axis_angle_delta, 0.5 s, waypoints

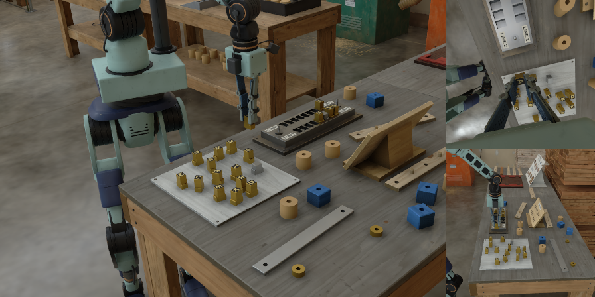R 421 251 117, 0 -1 -100, 93 38 0, 19. Base. Camera 1637 -174 704, -85 24 -47, 31 95 -7

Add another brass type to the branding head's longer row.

position: -3.9 20.1 -0.8; rotation: 0.55 -0.01 -0.84 1.2; gripper: 1.2
base: 0.0 0.0 0.0
